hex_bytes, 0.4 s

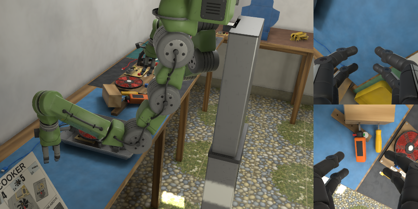R -32 704 1773, -31 95 10, -27 -19 94, 72, tips 18 -46 147, 18 42 146, -18 42 146, -18 -43 147. L -341 764 1051, -12 96 26, 33 29 -90, 30, tips 19 23 147, 18 -23 147, -18 -23 146, -18 23 147. Base. Camera 925, 3 46 89, 100 -6 0

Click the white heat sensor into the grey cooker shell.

7F47FB81C7F98057FF8AD80084C7FA8007987F18007987F180086F7F2803803821800800800C3C800800800800800800800800800800800800800800800
